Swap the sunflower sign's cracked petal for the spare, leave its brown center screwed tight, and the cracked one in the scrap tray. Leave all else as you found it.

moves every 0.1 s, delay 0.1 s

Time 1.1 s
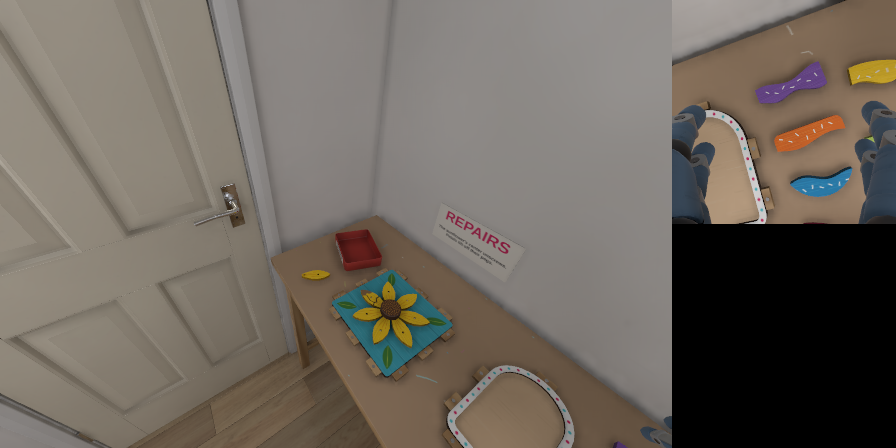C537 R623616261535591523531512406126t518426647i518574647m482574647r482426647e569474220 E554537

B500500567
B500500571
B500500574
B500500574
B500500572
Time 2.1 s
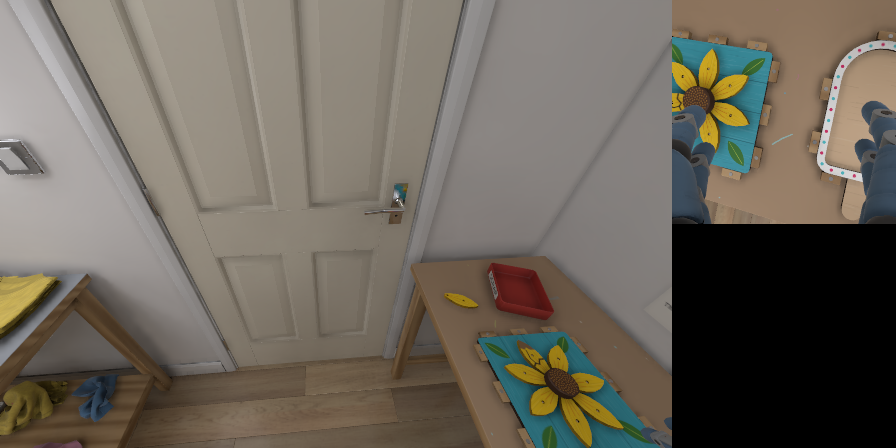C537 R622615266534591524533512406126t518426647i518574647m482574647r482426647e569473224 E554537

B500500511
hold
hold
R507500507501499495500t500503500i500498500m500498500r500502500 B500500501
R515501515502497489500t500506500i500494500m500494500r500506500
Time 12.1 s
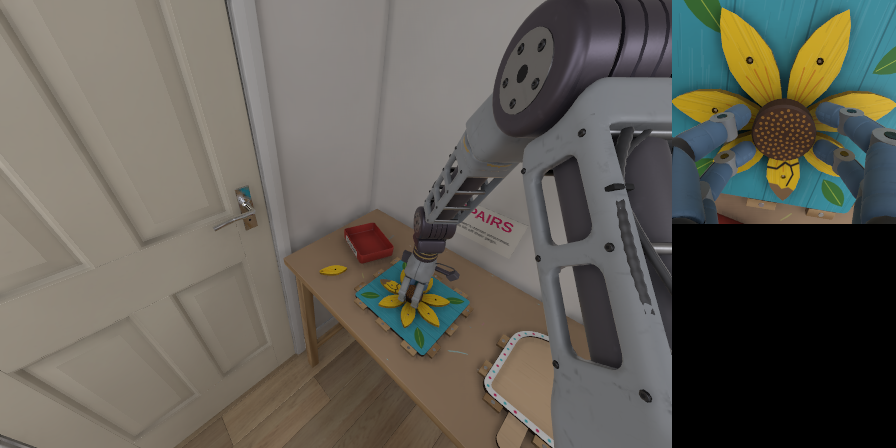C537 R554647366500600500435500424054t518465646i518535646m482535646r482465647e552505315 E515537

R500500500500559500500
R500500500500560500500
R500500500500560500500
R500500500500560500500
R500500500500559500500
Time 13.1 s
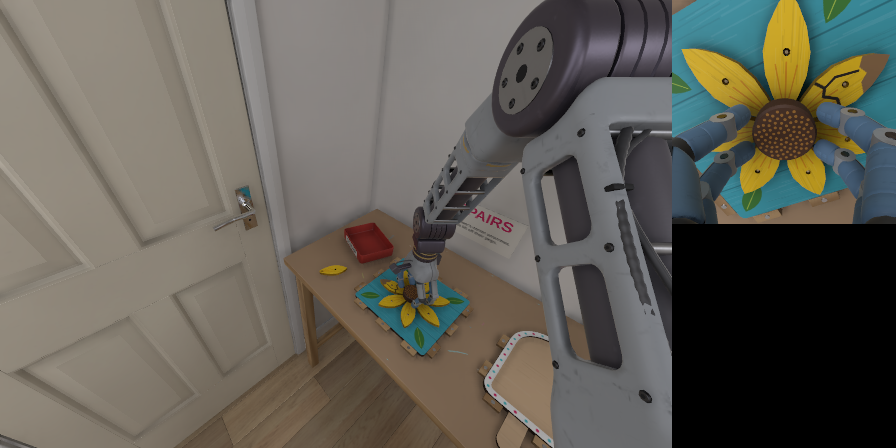C537 R554647366500600500480500598055t518465646i518535646m482535646r482465647e552505315 E515537

R500500500500560500500
R500500500500560500500
R500500500500560500500
R500500500500560500500
R500500500500559500500
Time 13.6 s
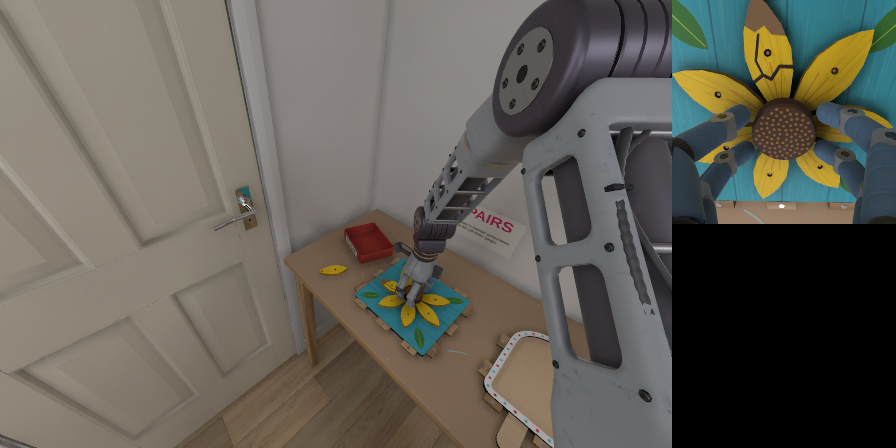C537 R554647366500600500580500560055t518465646i518535646m482535646r482465647e552505315 E515537

R500500500500559500500
R500500500500560500500
R500500500500560500500
R500500500500559500500
R500500500500559500500
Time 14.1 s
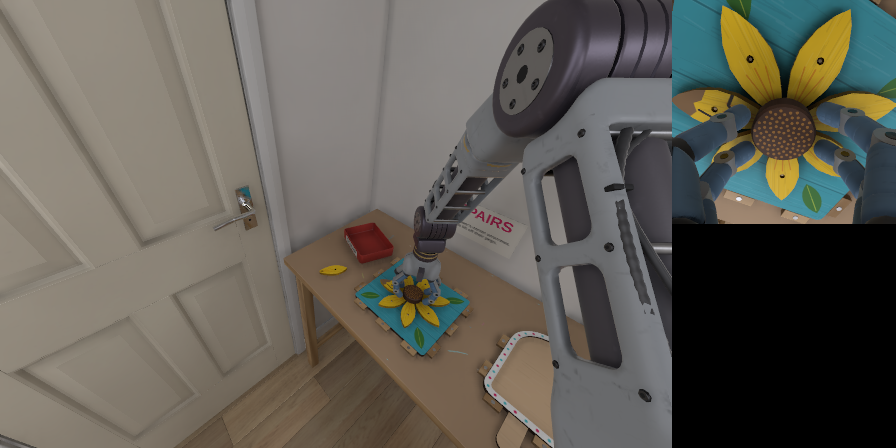C537 R554647366500600500589500454055t518465646i518535646m482535646r482465647e552505315 E515537

R500500500500558500500
R500500500500552500500
R500500500500543500500
R500500500500525500500
hold
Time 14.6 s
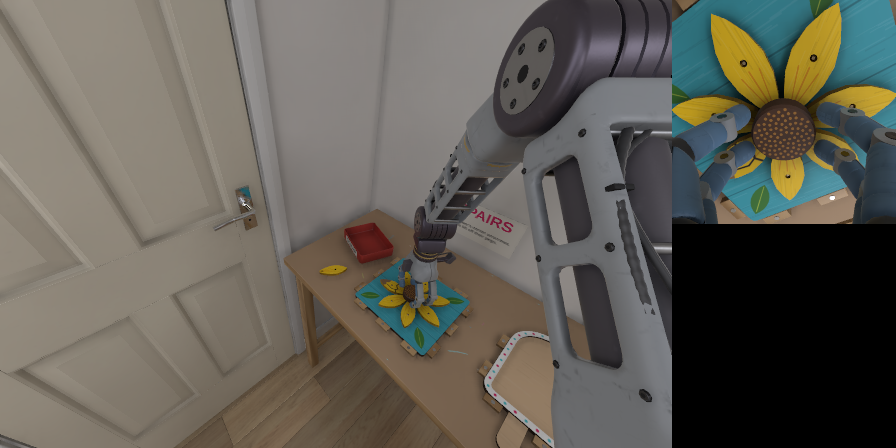C537 R554647366500600500516500401055t518465646i518535646m482535646r482465647e553505315 E515537

R500500500500501500500
hold
Rt500501500i500499500m500499500r500502500
Rt500504500i500495500m500496500r500505500
hold
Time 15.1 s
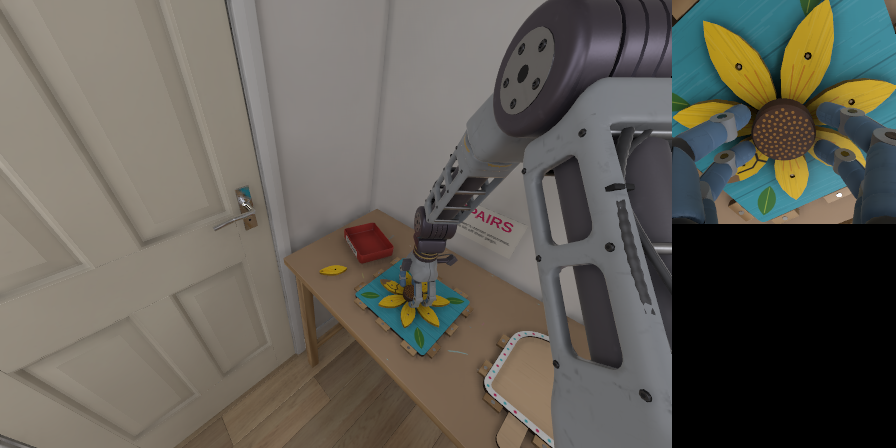C537 R554647366499600500514500401054t518465646i518535646m482535646r482466647e553505315 E515537

R500501500500499499500t500504500i500495500m500495500r500505500
R500501501500497499500t500501500i500499500m500499500r500502500
R500500500500487500500t500508499i500489498m500489498r500512498
R500500500500475500500t500516496i500477493m500477493r500524493
R500500500500459500500t500521493i500469489m500469489r500532488
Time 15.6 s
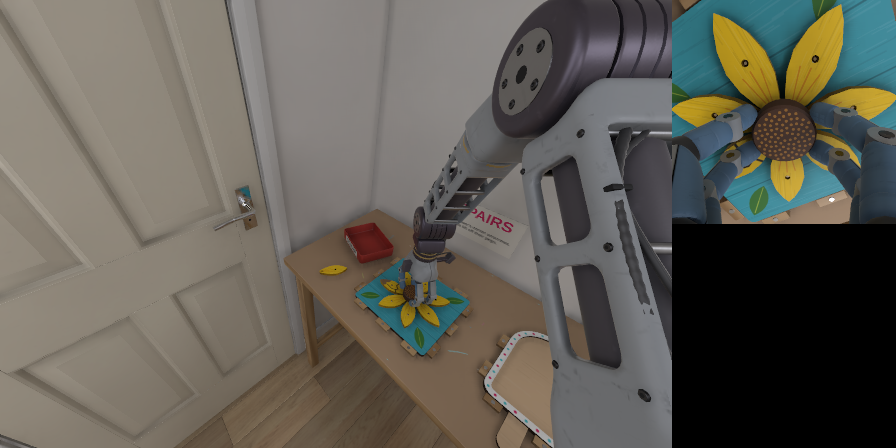C537 R554647367500600500527500404040t518472646i518528646m482528646r482471647e552505315 E515537

R500500500500447500500t500512496i500480494m500480494r500522493
R500500500500442500500t500504499i500491498m500491498r500510497
R500500500500441500500t499500500i500497500m500497500r500505499
R500500500500440500500t499499500i500498500m500499500r500503499
R500500500500440500500i500499500r500503499
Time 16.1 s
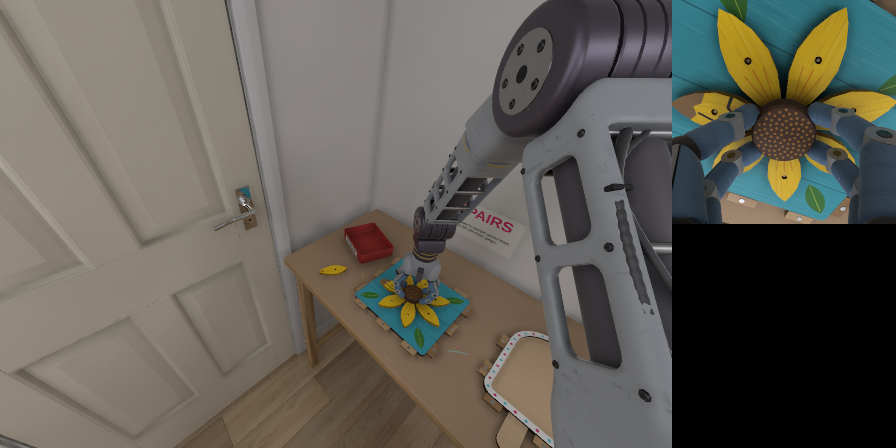C537 R554647367500600500596500472040t519472646i518528646m482528646r482472646e552505315 E515537

R500500500500441500500t500502500i500497499m500497499r500505499
R500500500500441500500t500505499i500493498m500493498r500509498
R500500500500440500500t500506498i500490497m500490497r500512497
R500500500500440500500
R500500500500441500500t500505499i500491498m500492498r500510498
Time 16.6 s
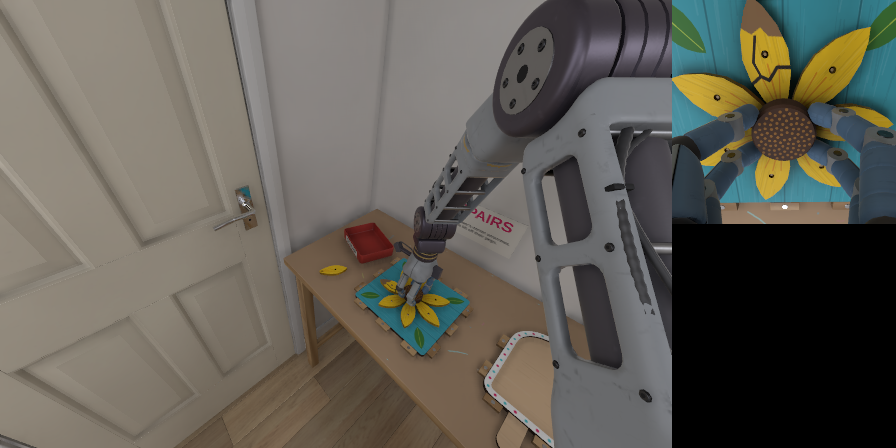C537 R554647367500600500567500574039t519472646i518528646m482528646r482472646e552505315 E515537

R500500500500441500500
R500500500500440500500m500491498
R500500500500440500500
R500500500500441500500
R500500500500441500500i500492499m500493499
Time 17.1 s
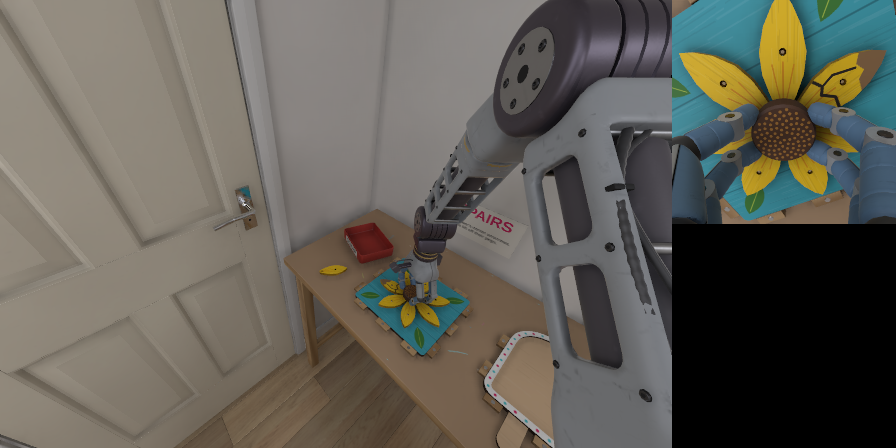C537 R554647367499600500463500593039t519472646i518528646m482527646r482472646e553505315 E515537

R500500500500440499500t500504499i500493499r500509498
R500500500500440499500
R500500500500441500500t500503499m500493498r500507498
R500500500500441500500i500494499m500494499
R500500500500440500500t499502500m500495499r500506499
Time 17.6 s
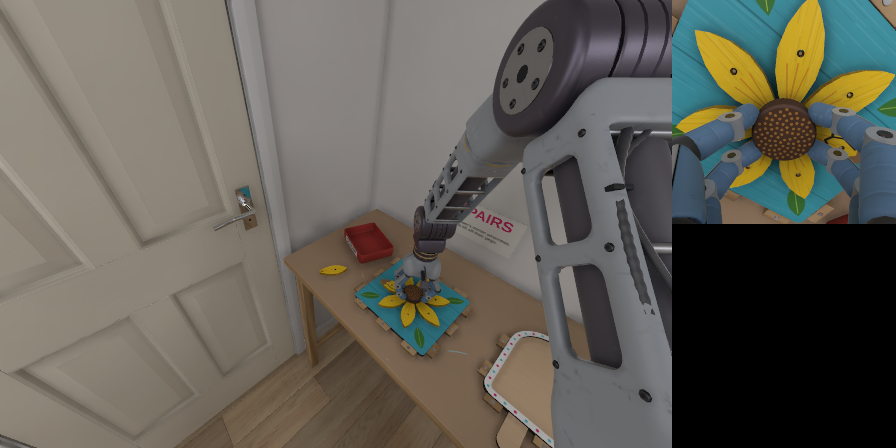C537 R554647367500600500400500508040t519472646i518528646m482528646r482472646e552505315 E515537

R500500500500440499500t499503500m500494499r500507499
R500500500500441499500t499504499i500492498m500493498r500509498
R500500500500442500500i500493498r500508498
R500500500500448500500t500503500i500494499m500495499r500507499
R500500500500457500500t500502500i500495499r500506499
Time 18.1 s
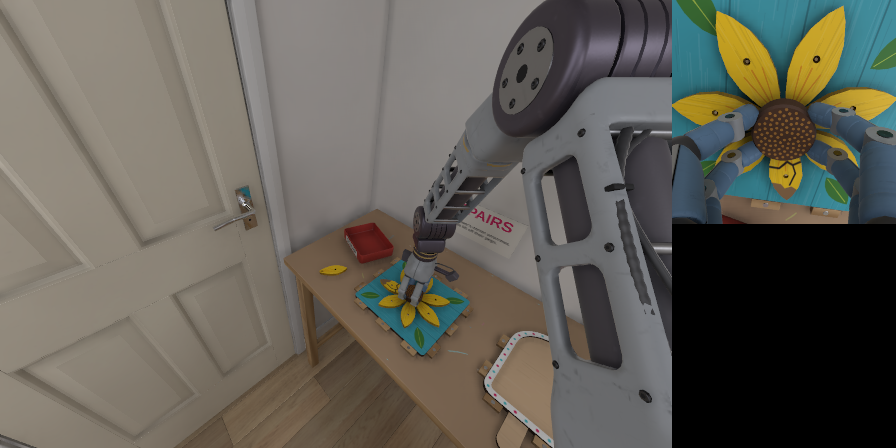C537 R554647367500600500448500415040t518472646i518528646m482528646r482472646e552505315 E515537

R500500500500475500500
R500500500500491500500
Rt500502499i501496499m501497499r501505499
Rt500501499i501497499r501504499
Rt500501500i500498500m500498500r500503500
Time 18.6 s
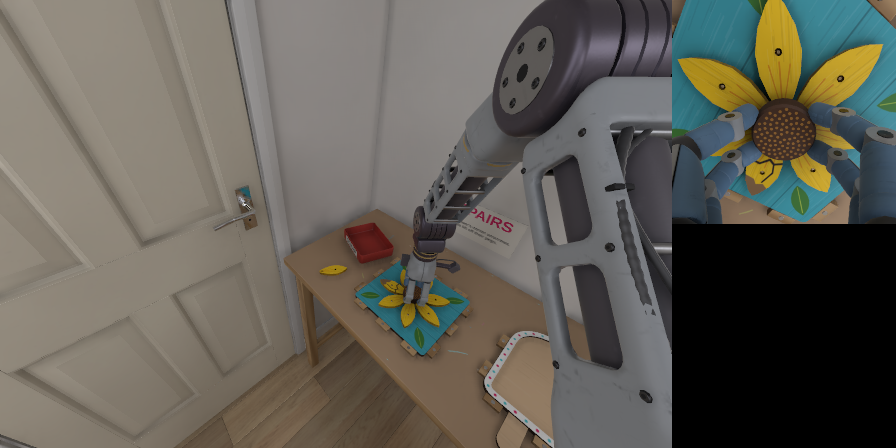C537 R554647367500600500477500403040t519472646i518528646m482528646r482472646e552505315 E515537

Ri500499500m500499500r500501500
R500500500500501500500t500500501i500500501m500500501r500499500
Rt500499500i500501500m500501500
R500501500500503500500r500499500
R500501500500513500500t500498500i500501500m500501500r500499500
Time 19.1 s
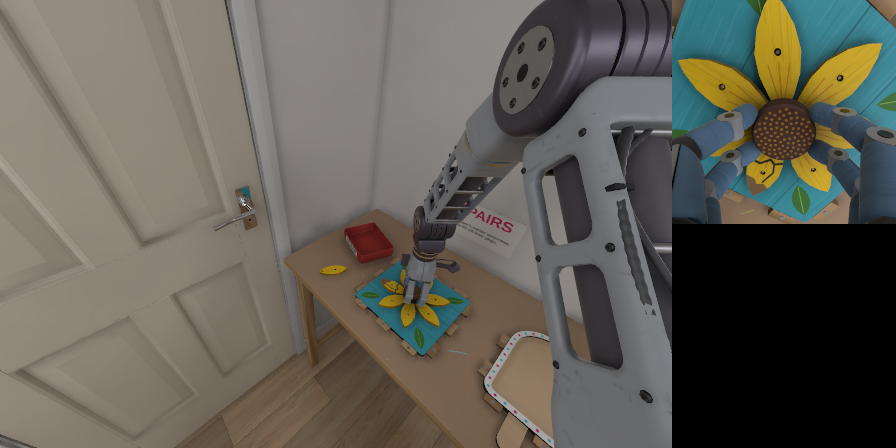C537 R554647367500600500476500403043t519471647i518529646m482529646r482470647e552505315 E515537

R500500500500525500500t500496500i500503500m500503500r500497500
R500500500500541500500t500495500i500505500m500505500r500494500
R500500500500553500500i500505500
R500500500500558500500i500503500r500497500
R500500500500559500500
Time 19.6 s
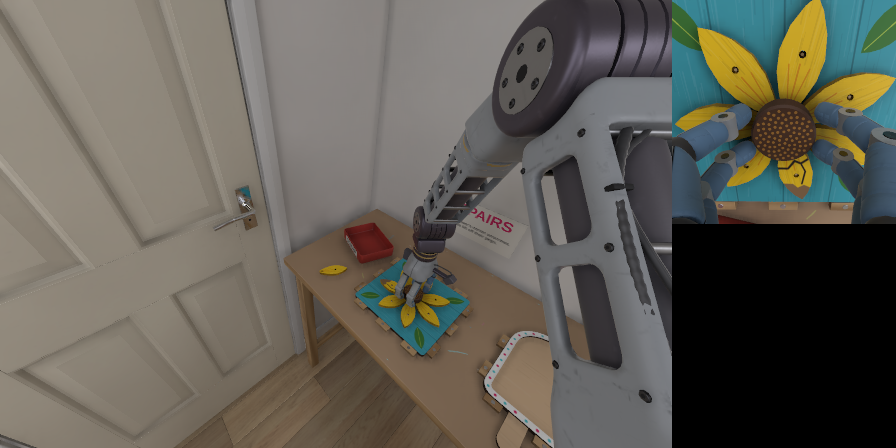C537 R554647366500600500419500441053t519465646i518534646m482534646r482465647e552505315 E515537

R500500501500559500500
R500500500500559500500
R500500500500560500500
R501500500500560500500
R501500500500559500500
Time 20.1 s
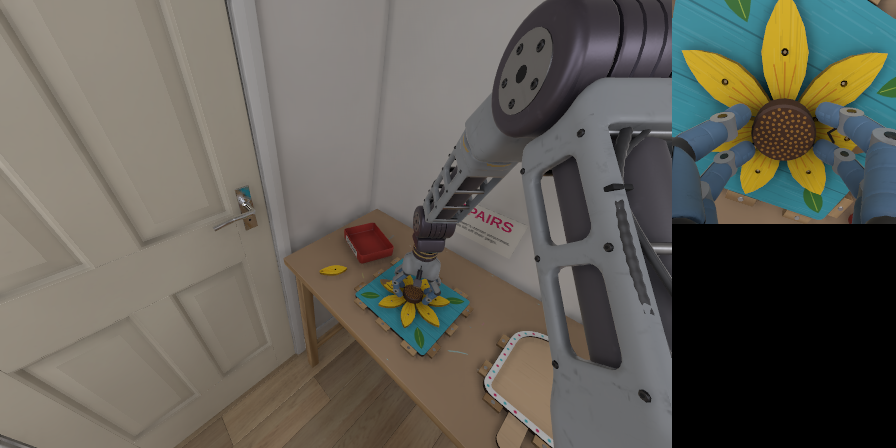C537 R554647367500600499412500547053t519465646i518535646m482534646r482465647e552505315 E515537

R500500500500559500500
R499500500501559500500
R500500500501559500500
R500500500500559501500
R500500500500560501500
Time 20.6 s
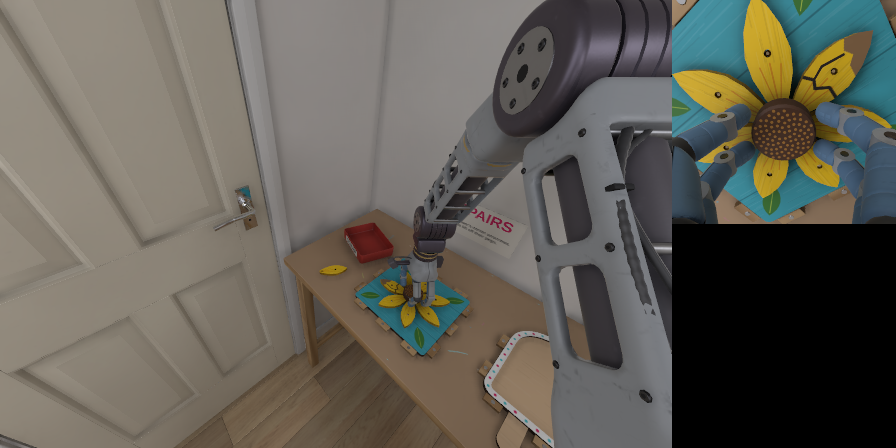C537 R554647367500600500503500600053t519465646i518535646m482534646r482465647e552505315 E515537

R500500500500560500500
R500500500500559500500
R500500500500559500500
R500500500500559500500
R500500500500559500500
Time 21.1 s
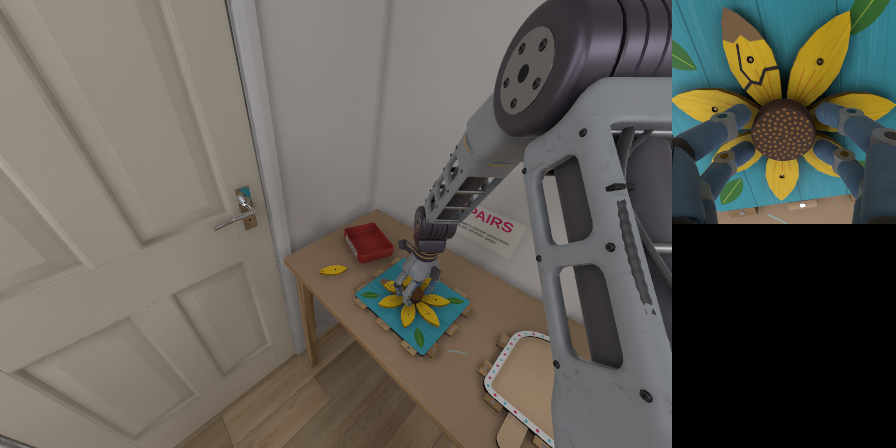C537 R554647367500600500591500541053t519465646i518535646m482534646r482465647e553505315 E515537

R500500500500559500500
R500500500500559500500
R500500500500560500500
R500500500500560500500
R500500500500558500500
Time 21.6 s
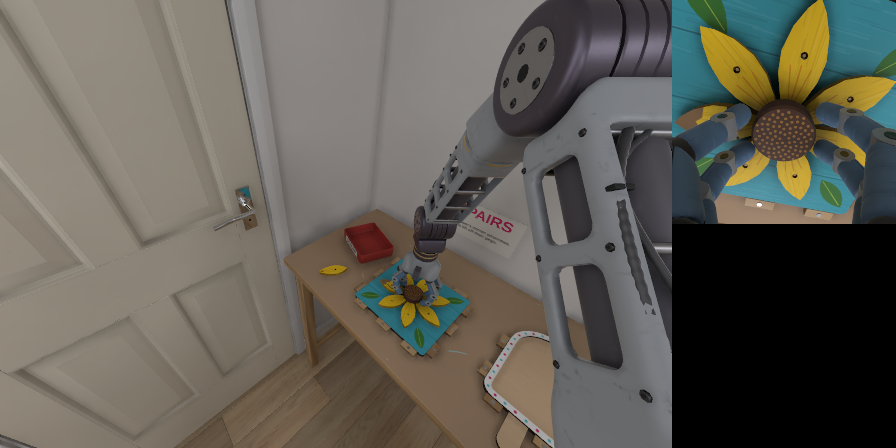C537 R554647367500600500577500436053t519465646i518535646m482534646r482465647e552505315 E515537

R500500500500552500500
R500500500500542500500
R500500500500524500500
R500500500500509500500
hold
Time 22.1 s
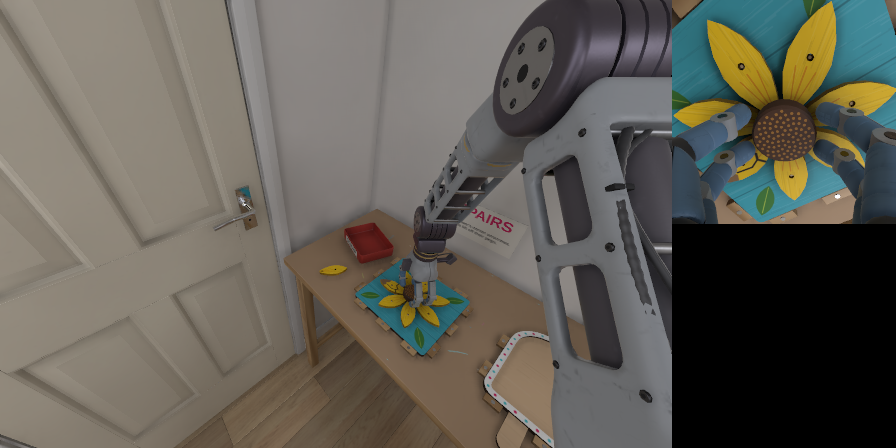C537 R554647367500600500515500401053t519465646i518535646m482534646r482465647e552505315 E515537

hold
R500500500500499500500t500502500i500499500m500499500r500502500
Rt500505500i500495500m500495500r500505500
R499500499500499500500
R499500499500497500500t500505500i500495500m500495500r500505500
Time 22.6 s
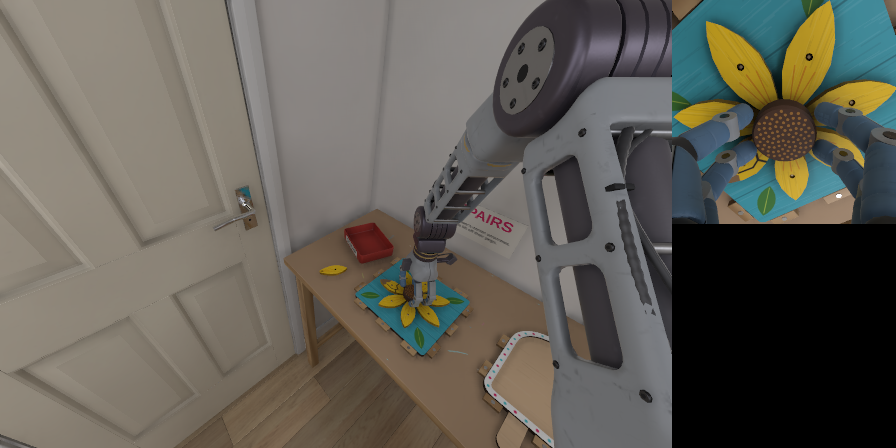C537 R554647367500600500515500401048t519468646i518532646m482532646r482467647e552505315 E515537

R500500500500487500500i500495499m500495499r500505499
R500500500500474500500t500510497i500485496m500485496r500515496
R500500500500459500500t500513496i500481495m500481495r500520494
R500500500500447500500t500511497i500485496m500485496r500516496
R500500500500442500500t499508498i500488497m500489497r500513497
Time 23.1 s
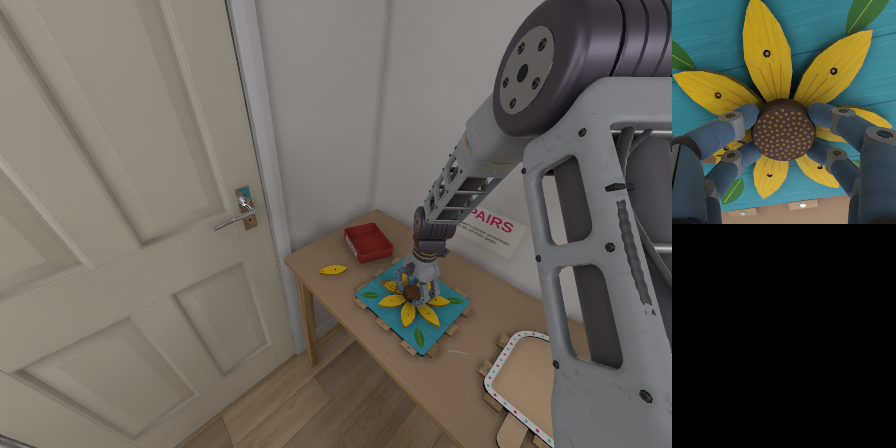C537 R554647366500600500559500419039t519473646i518527646m482527646r482472646e552505315 E515537

R500500500500441500500t499506499i500491498m500492498r500510498
R500500500500440500500t499504499i500493499m500494499r500508499
R500500500500440500500i500494499m500495499r500507499
R500500500500440500500t500503499i500495499r500506499
R500500500500440500500m500495499r500505499
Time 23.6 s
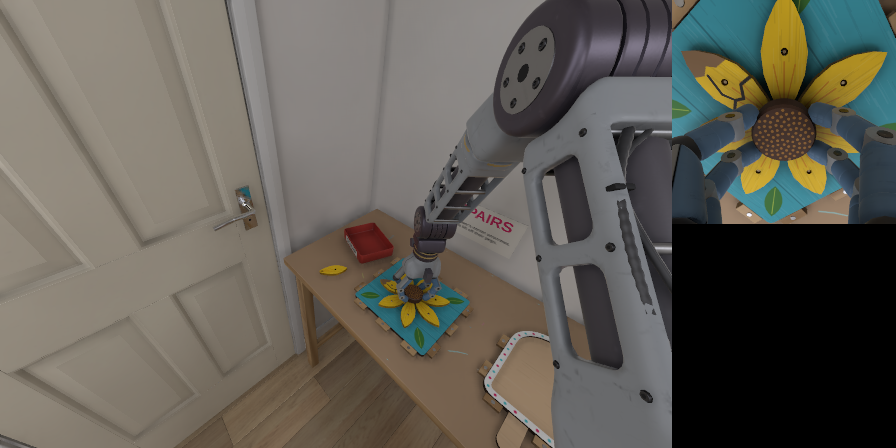C537 R554647367500600500598500518040t519472646i518528646m482528646r482472646e552505315 E515537

R500500500500441500500i500495499
R500500500500441500500t500504499i500494499m500494499r500506499
R500500500500440500500t500505499i500493498r500507498
R500500500500440500500m500493498r500508498
R500500500500440500500
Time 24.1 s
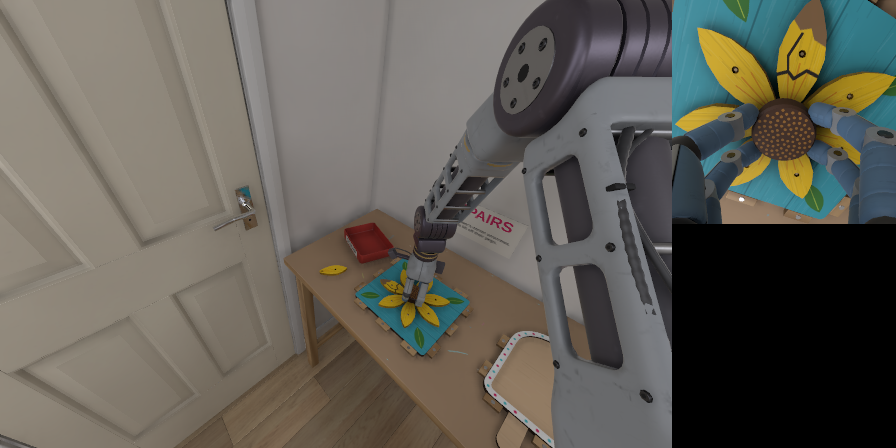C537 R554647367500600500527500596040t519472646i518528646m482528646r482472646e552505315 E515537

R500500500500440500500i500493499m500493499r500507499
R500500500500441500500
R500500500500441500500
R500500500500440500500
R500500500500440500500t499503500i500494499m500495499r500505499
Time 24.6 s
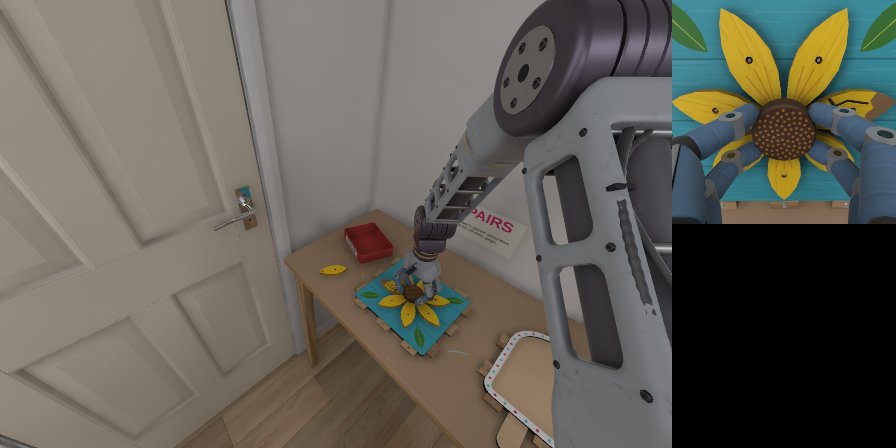C537 R554647367500600500425500566040t519472646i518528646m482528646r482472646e552505315 E515537

R500500500500440500500t499502500i500495499
R500500500500440500500i500496499m500496499r500504499
R500500500500441499500t500502499i500497499m500497499r500503499
R500500500500441499500r500502500
R500500500500440500500t500501500i500497500m500497500
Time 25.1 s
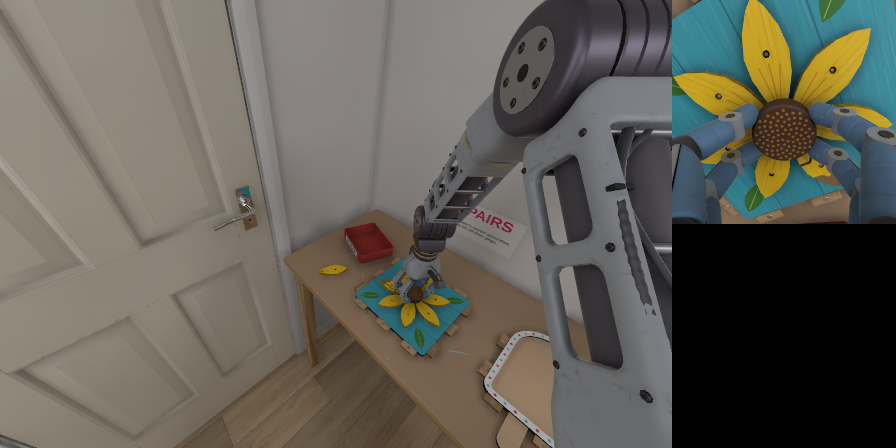C537 R554647367500600500408500462041t519472646i518529646m482528646r482471646e552505315 E515537

R500500500500441500500t500504499i500494499m500494499r500506499
R500500500500448500500t500506499i500491498m500491498r500510498
R500500500500458500500r500509498
R500500500500475500500t500504499i500493499m500493499r500507499
Rt500503499i500495499m500495499r500505499
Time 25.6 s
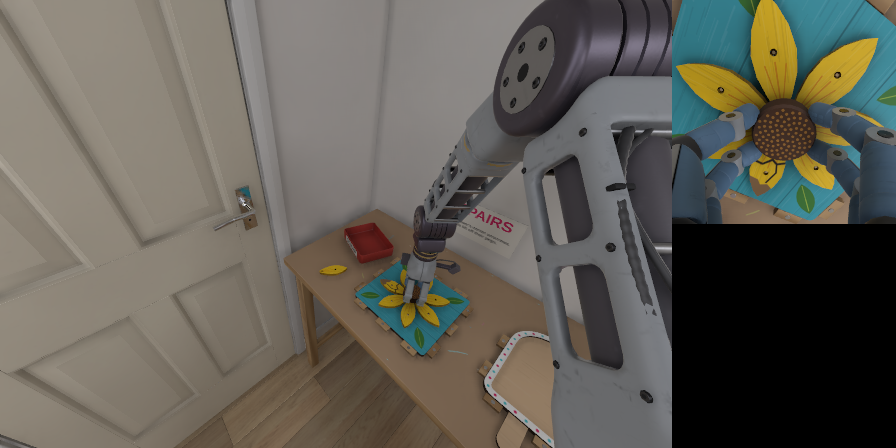C537 R554646367500600500475500403040t519472646i518528646m482528646r482472646e552505315 E515537

Rt499502499i500497499m500497499r500503499
R500500500500500500500t499501500i500498500m500498500r500502500
hold
Ri500497499m500497499r500503499
Rt500501500i500499500m500499500r500501500
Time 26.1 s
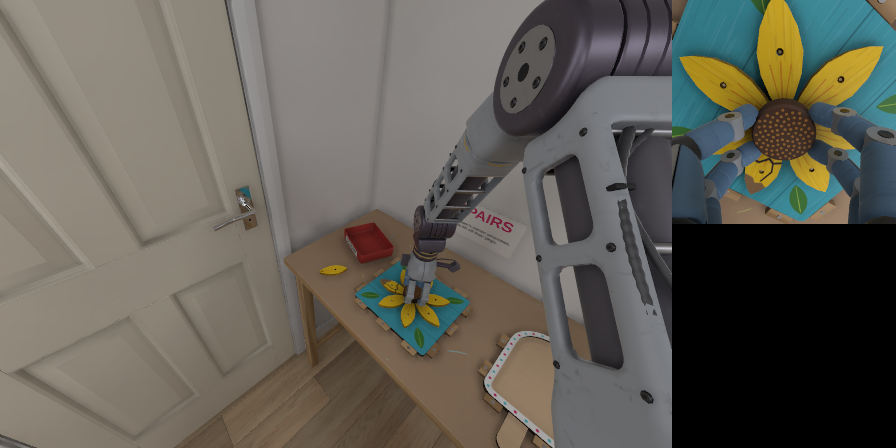C537 R554646367500600500479500402041t518471646i518529646m482529646r482471647e552504315 E515537

Rt500500499i500500499m500500499r500500499
Rt500499500i500501500m500501500r500499500
R500500500500503500500i500501500m500501500r500499500
R500500500500513500500t500499500i500501500m500501500r500499500
R500500500500524500500t500497500i500503500m500503500r500497500
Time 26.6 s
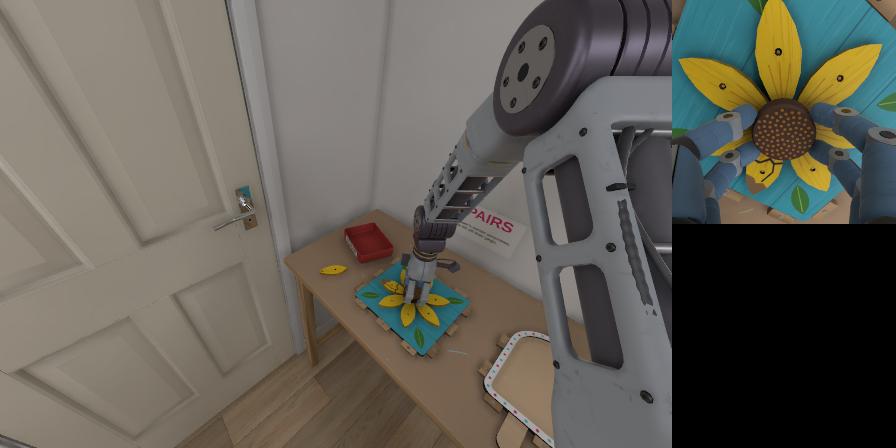C537 R554646367500600500474500403044t518470646i518530646m482530646r482470646e552504315 E515537

R500500500500539500500t500496500i500504500m500504500r500496500
R500500500500550500500
R500500500500555500500m500503500r500497500
R500500500500556500500t500499500
R500500500500557500500t500499500i500501500
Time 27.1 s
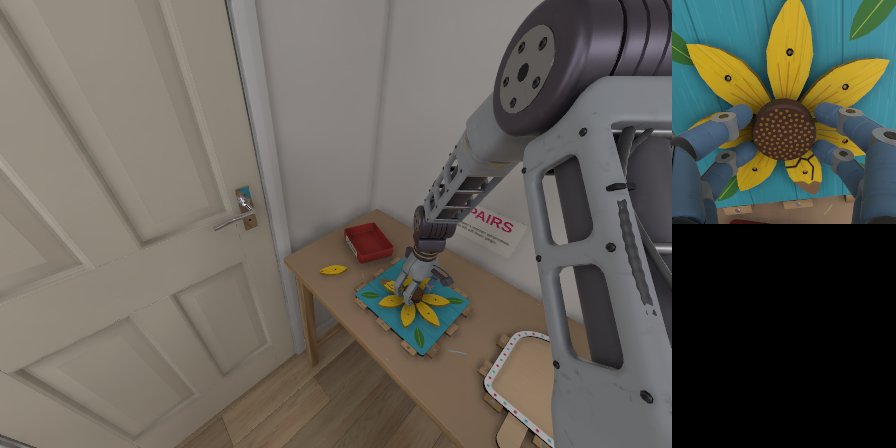C537 R554646366500600500411500454051t518466646i518534646m482534646r482466646e552504315 E515537

R500500500500557500500
R500500500500556500500
R500500500500556500500
R500500500500556500500
R500500500500556501500
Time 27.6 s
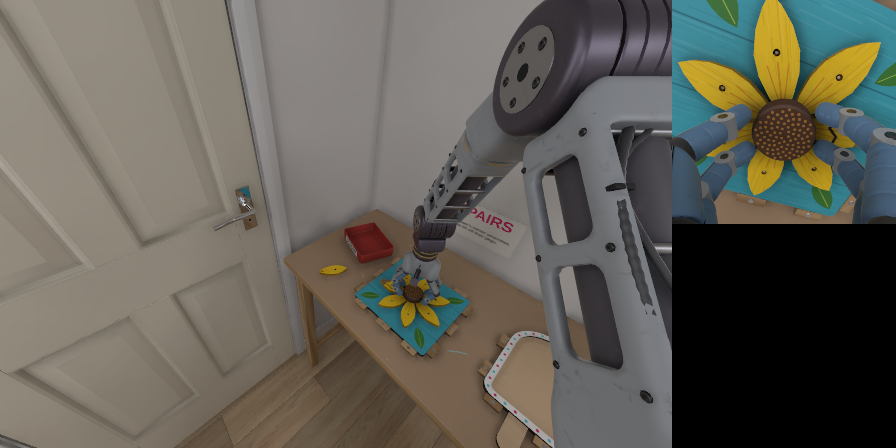C537 R554646366500600500417500555053t518466646i518534646m482534646r482465646e552504315 E515537

R500500500500557501500
R500500500500556500500
R500500500500549500500
R500500500500540500500
R500500500500524500500
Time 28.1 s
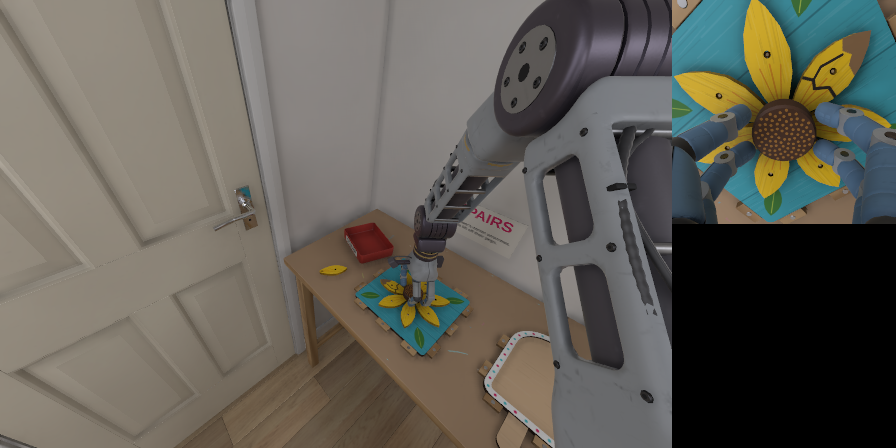C537 R554646366499600500500500600053t518465646i518534646m482534646r482465646e552504315 E515537

R500500500
hold
hold
Rt500503500i500497500m500497500r500503500
Rt500505500i500496500m500495500r500505500
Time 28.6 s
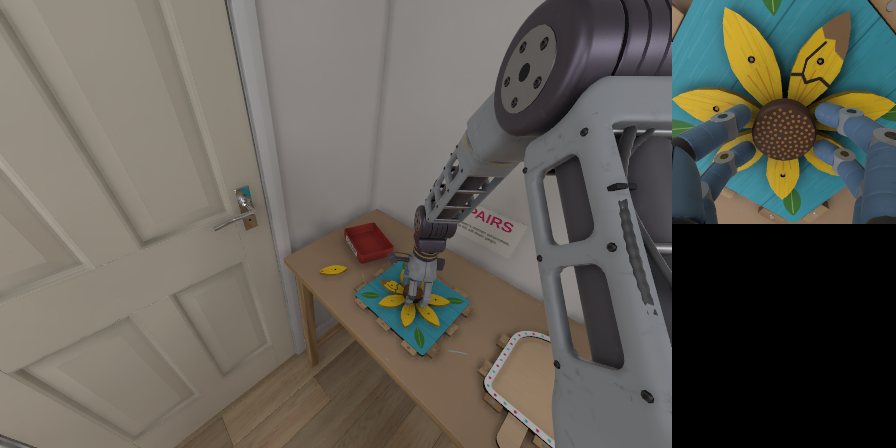C537 R554646366499600500514500599053t518466646i518534646m482534646r482465646e553504315 E515537

R500500500500499499500
R500500500500497499500t500505500i500496500m500496500r500504500
R500500500500489500500t500504500i500496500m500496500r500504500
R500500500500478500500t500499500m500501500r500504500
R500500500500464500500t500512497i500483496m500483496r500517496
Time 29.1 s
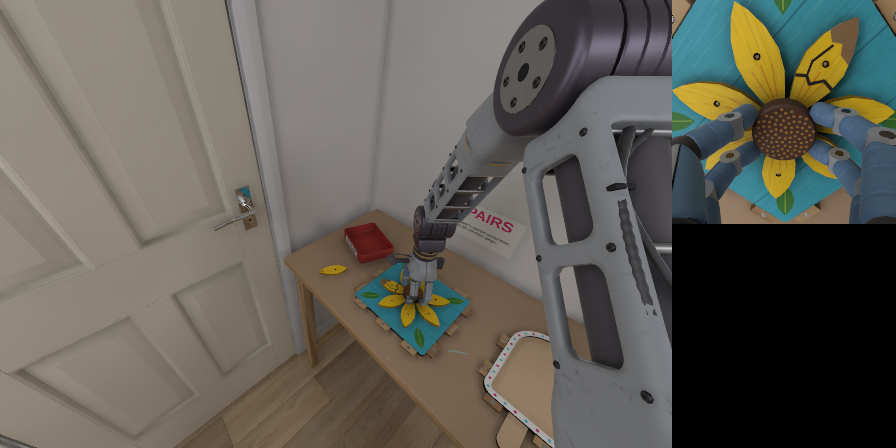C537 R554646366500600500502500600043t519471647i518530646m482530646r482471646e552504315 E515537

R500500500500454500500t500524491i500467488m500466487r500533487
R500500500500449500500t500530488i500460482m500459481r500540481
R500500500500448500500t500525490i500465485m500465485r500535485
R500500500500448500500t499520493i500471489m500471489r500529489
R500500500500448500500t499516495i500475491m500475491r500525491
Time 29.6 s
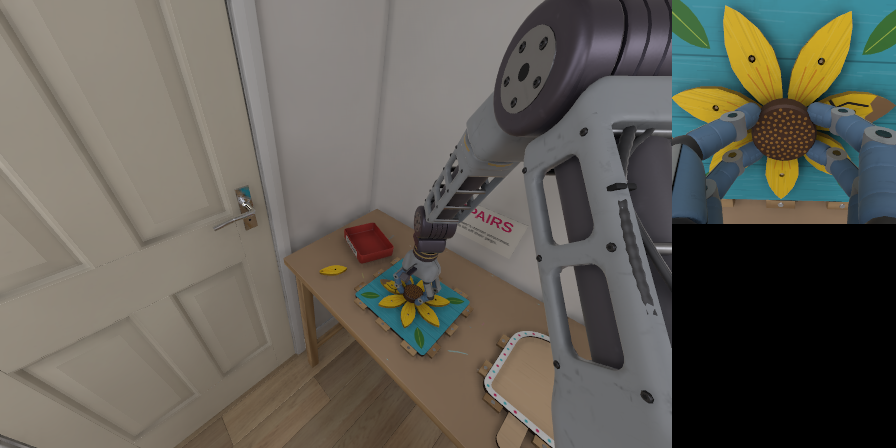C537 R554647367500600500424500565037t520474646i518527646m482527646r482473646e552504315 E515537

R500500500500449500500t499514496i500478493m500478493r500522493
R500500500500449500500t499513497i500480494m500480494r500520494
R500500500500448500500t499512496i500482494m500481494r500519494
R500500500500448499500t499512497i500483495m500482495r500518495
R500500500500448499500t499511497i500484495m500483495r500517495
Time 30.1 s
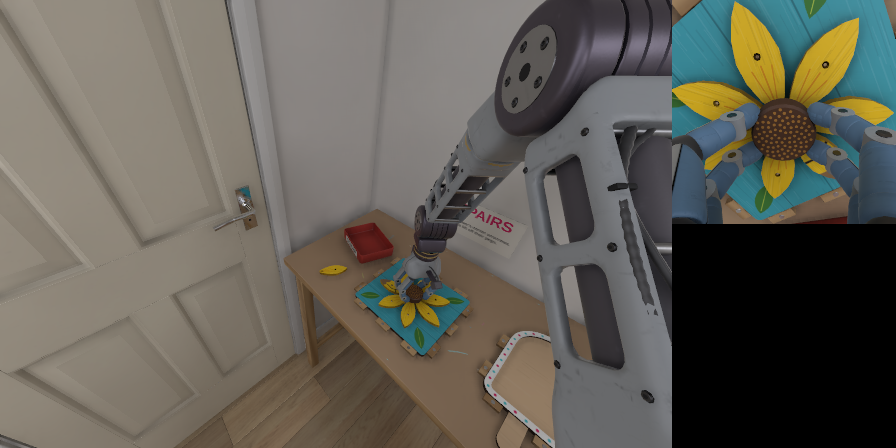C537 R554646367499600500404499474038t519473646i518527646m482527646r482473646e553504315 E515537

R500500500500449500500m500484495
R500500500500455500500
R500500500500463500500i501485496r501516496
R500497500500478500500
R500494500
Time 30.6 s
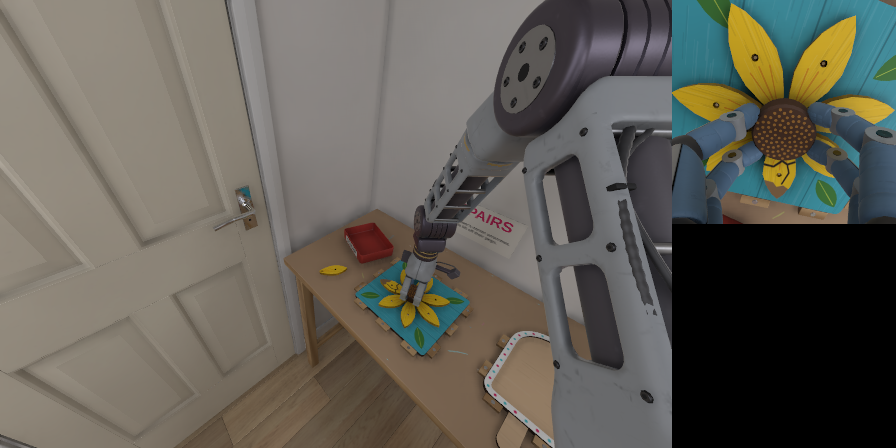C537 R554646366500600500453500412038t519473646i518527646m482527646r482473646e552504315 E515537

R500495500
R500498500t499506498i501490497m501490497r501510497
Rm501490497r501510497
Rt499507498i501489497m501489497r501512497
R500499500t499512497i501484496m501483496r501518495
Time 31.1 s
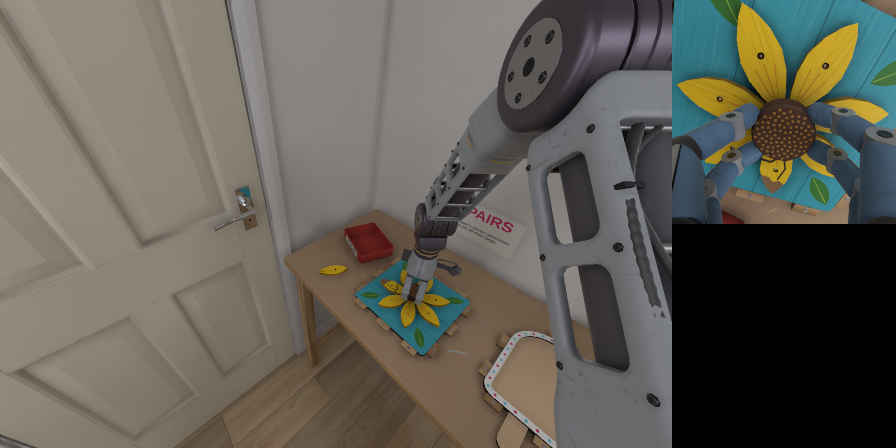C537 R554645366500600500455500411039t519472646i518527646m482528646r482472646e552503314 E515537

R503494497500501500500t499517495i501478493m501477493r501524492
R508490492500503500500i501478493m501477493r501524492
R519492481500507500500t499515495i501479493m501478493r501522493
R531498470500512500500t499513496i501480494m501480494r501520494
R540500463500515500500i501481494m501481494r501519494
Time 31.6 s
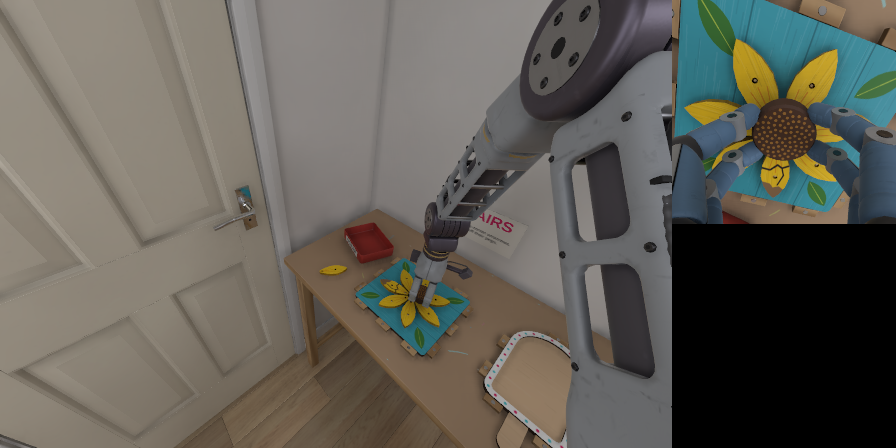C537 R560642361500600500448500414038t519473646i518527646m482527646r482473646e555500311 E515537

R543500460500516500500t499512497i501482495m501482495r501518495
R543500458500516500500i501482495m501482495r501518495
R541500459499515500500i501483495m501482495r501518495
R534504467499513500500t499512497i501483496m501483495r501517495
R525508477500510499500t499511497i501484496m501483495r501517495
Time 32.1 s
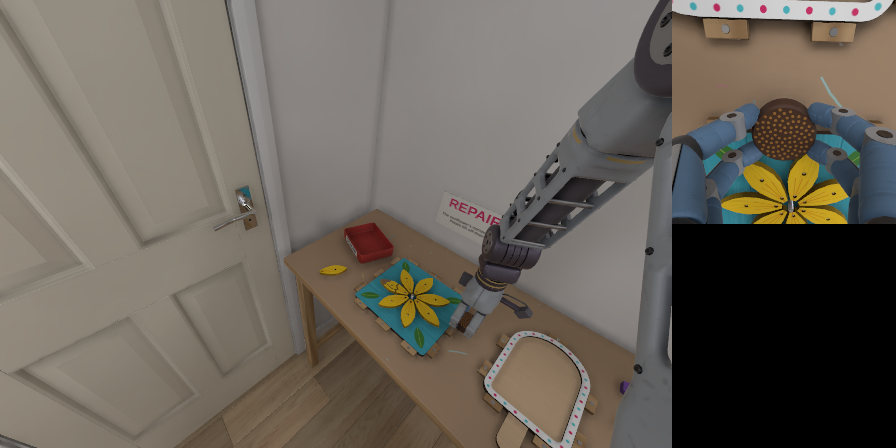C537 R583642339499600500426499433038t519473646i518527646m482527646r482473646e569494302 E515537

R514518487500505499500t499509497i501487496m501486496r501514496
R505524494t499507498i501490497m501490497r501510497
R501521499i501490497m501490497r501510497
R500513500500500500500t499509498i501487497m501486497r501514497
R500506501t499512496i501483495m501482495r501518495
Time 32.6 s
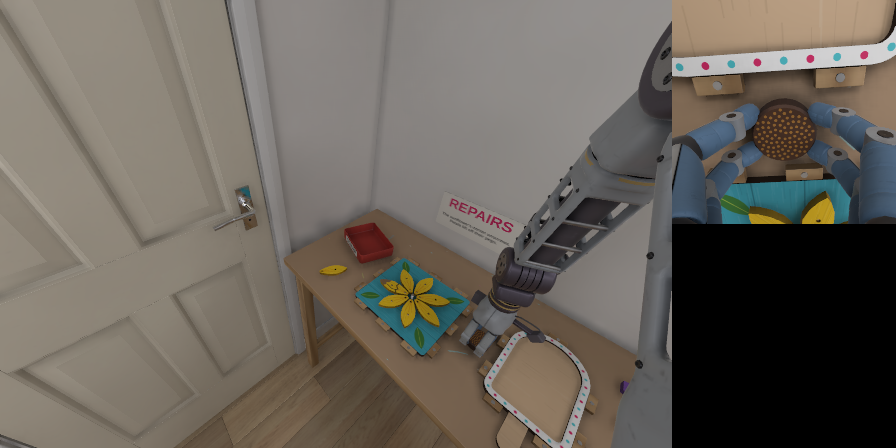C537 R588651334500600500421500438039t519473646i518528646m482528646r482473646e577499305 E515537

Rt500514496i501479494m501479494r501521494
R500502500i501480494m501479494r501520494
Ri501480494m501479494r501520494
Rt499510497i501485496m501485496r501515496
Rt499503499i500495499m500495499r500505499
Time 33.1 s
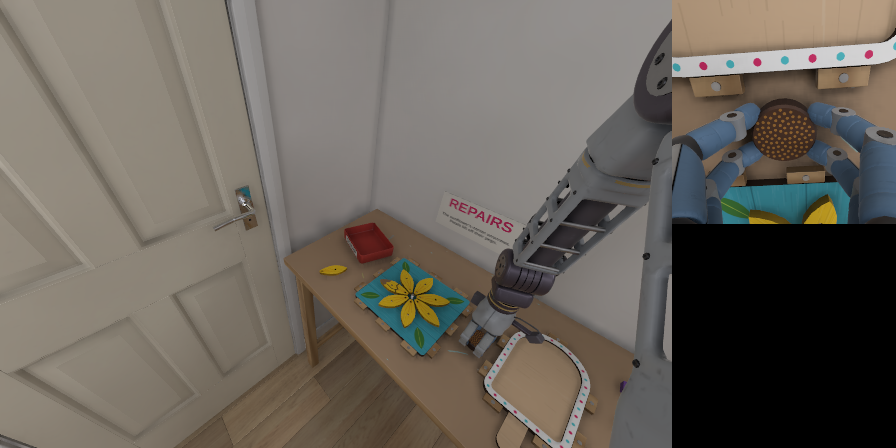C537 R588652334500600500421500438038t519473646i518527646m482527646r482473646e577500306 E515537

Rt500499500i500501500m500501500r500500501
R500501500r500499500
Rt500499500i500501500m500501500
Rr500499500
R499498500t500497500i500503500m500503500r500497500
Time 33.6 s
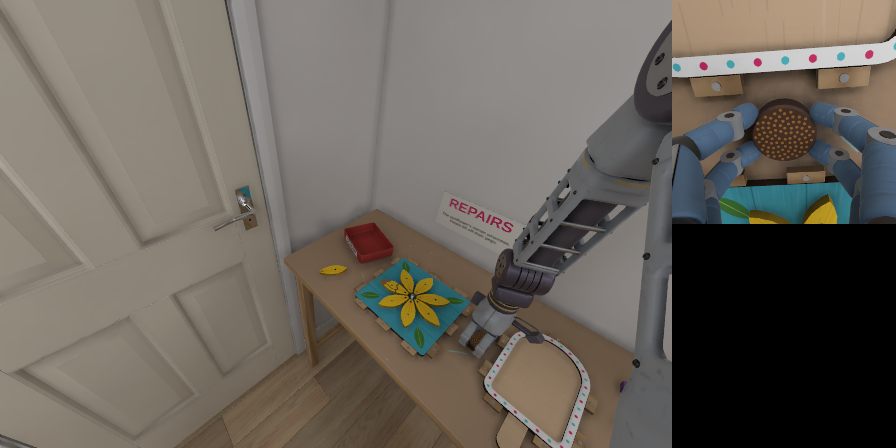C537 R588652334500600500421500438042t519471646i518530646m482530646r482471646e577500305 E515537

R499488500t499494500i500506500m500506500r500494500
R499478500t499493501i500507501m500507501r500493500
R495475505500499500500t499496501i500503501m500503501r500496500
R488480512500498500500t500499500r500499500
R475488522500496500500m500499500
